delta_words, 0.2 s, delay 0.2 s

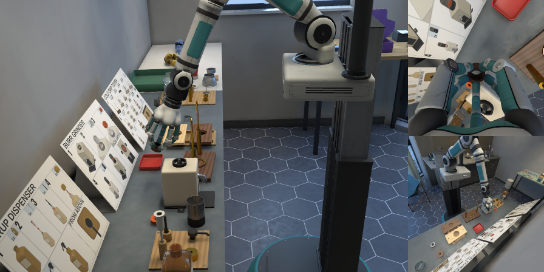R -195 676 1382, -39 92 -9, 86 32 -40, 32, tips 0 -23 147, 22 -8 147, 14 20 146, -14 20 147, -23 -7 146. Base. Camera 864, -2 43 90, 100 4 0

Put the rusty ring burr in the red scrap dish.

R left 39 down 47 away 87 cw 9 tipleft 3 close 15t500514493i483507490m490484490r511484490l517505490 B500500500
